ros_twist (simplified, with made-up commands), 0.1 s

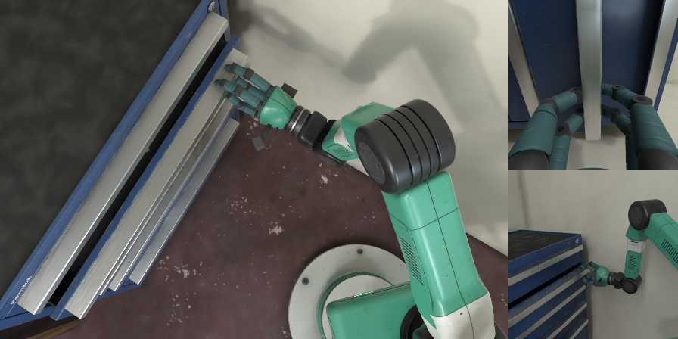R 635 268 80, 70 71 3, -2 -2 100, 7, tips 19 -8 145, 18 15 144, -18 15 144, -18 0 142. Camera 298 293 964, 17 -4 -99, -24 -97 0

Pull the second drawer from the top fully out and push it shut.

twist: {linear: {x: -0.149, y: -0.151, z: -0.002}, angular: {x: -0.08, y: 0.09, z: 0.22}}
gripper: {position: 0.000}
thumb: {thumb_x: 0.000, thumb_y: 0.000, thumb_z: 0.000}
index: {index_x: 0.000, index_y: 0.000, index_z: 0.000}
middle: {middle_x: 0.000, middle_y: 0.000, middle_z: 0.000}
ring: {ring_x: 0.000, ring_y: 0.000, ring_z: 0.000}
